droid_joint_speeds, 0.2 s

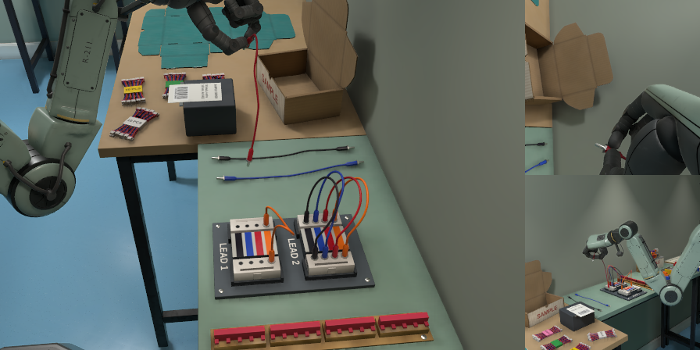R joints -39 20 133 -23 -91 -31, 575 267 265, 61 -26 -75, 65 70 29, 0, tips 23 45 129, 26 65 131, 8 54 76, -13 51 68. Torso joints 557. Base. Camera 516 -525 633, 8 77 -64, 100 -9 1

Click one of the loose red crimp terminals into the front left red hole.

[0.18, -0.06, 0.15, 0.53, -0.04, -0.67, 1.00, 0.000, 0.000, 0.000, 0.000, 0.000, 0.000, 0.000, 0.000, 0.000, 0.000, 0.000, 0.000, 0.000, 0.000, 0.000, 0.00]
